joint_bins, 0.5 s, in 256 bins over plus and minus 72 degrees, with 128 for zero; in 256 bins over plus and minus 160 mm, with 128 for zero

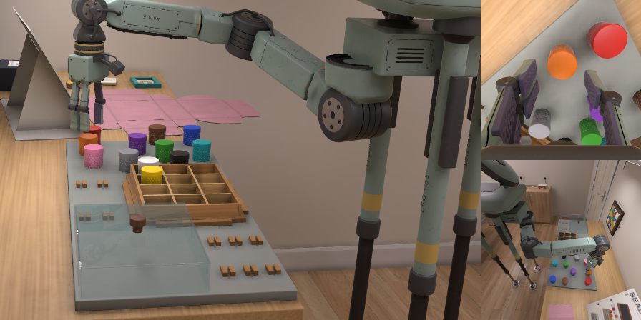R joints 71 105 -86 78 -75 97 -133, 728 -299 101, -1 1 -100, -62 -78 0, 56. Torso joints 577. Base. Camera 816 1448 576, -23 -92 -30, -97 22 6

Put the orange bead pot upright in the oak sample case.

127 128 127 127 128 128 129 119 128 128 128 128
